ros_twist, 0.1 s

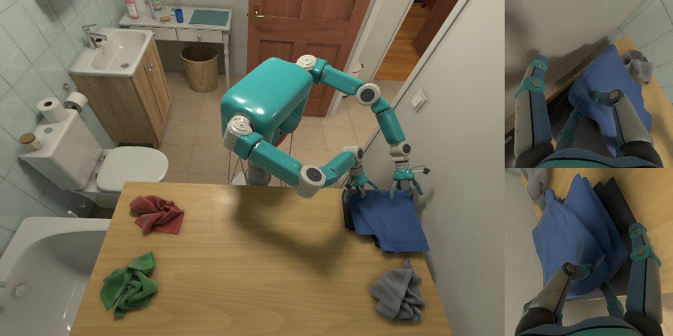R 567 -38 923, 62 -23 -75, -45 68 -58, 2, tips 0 2 119, 75 0 122, 0 17 119, -77 0 122. L 730 92 922, 61 -56 -57, 40 -40 82, 2, tips 0 9 122, 76 0 122, 0 -7 117, -76 0 122. Base. Camera 430 -770 1881, -30 48 -82, 81 58 4

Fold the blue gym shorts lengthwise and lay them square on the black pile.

right_twist: {linear: {x: -0.009, y: -0.079, z: -0.005}, angular: {x: 0.01, y: 0.00, z: -0.20}}
right_gripper: {position: 0.000}
right_thumb: {thumb_x: 0.000, thumb_y: 0.000, thumb_z: 0.000}
right_index: {index_x: 0.000, index_y: 0.000, index_z: 0.000}
right_middle: {middle_x: 0.000, middle_y: 0.000, middle_z: 0.000}
right_ring: {ring_x: 0.000, ring_y: 0.000, ring_z: 0.000}
left_twist: {linear: {x: 0.009, y: -0.099, z: -0.002}, angular: {x: 0.00, y: 0.01, z: -0.16}}
left_gripper: {position: 0.000}
left_thumb: {thumb_x: 0.000, thumb_y: 0.000, thumb_z: 0.000}
left_index: {index_x: 0.000, index_y: 0.000, index_z: 0.000}
left_middle: {middle_x: 0.000, middle_y: 0.000, middle_z: 0.000}
left_ring: {ring_x: 0.000, ring_y: 0.000, ring_z: 0.000}
cmd_vel: {linear: {x: -0.003, y: -0.004}, angular: {z: 0.07}}
